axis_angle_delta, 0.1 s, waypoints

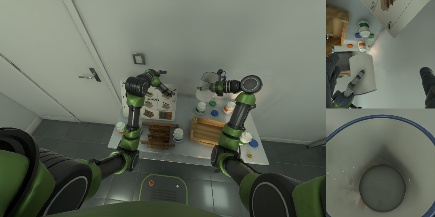R 635 -203 350, 69 22 -69, 31 -95 1, 92, tips 0 -55 145, 12 54 147, -12 56 147. L 611 33 379, 44 -64 -63, 90 33 29, 126, tips 0 75 145, 12 -74 147, -12 -74 147. Base. Head 6 55. Camera 105 9 858, 56 6 -82, 10 -99 0

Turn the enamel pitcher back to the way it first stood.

right position: 0.1 -0.2 0.1; rotation: -0.61 0.39 -0.69 0.3; gripper: 7.8; thumb: 0.0 4.0 -0.5; index: 0.0 -3.1 -0.2; middle: 0.0 -3.4 -0.2
left position: 0.1 -0.1 0.0; rotation: 0.98 0.21 0.08 0.4
base: 0.1 -0.1 0.0
